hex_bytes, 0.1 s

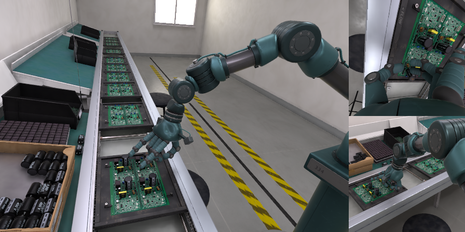R -7 460 571, -19 96 -22, -77 -28 -57, 12, tips 0 -16 128, 35 100 131, 12 14 131, -12 14 130, -35 102 129. Camera 562, 4 45 89, 100 -9 0

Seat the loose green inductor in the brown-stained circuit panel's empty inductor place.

7FF7CF7E27C57C19CCE70800800800800800800800800800800800800800800800
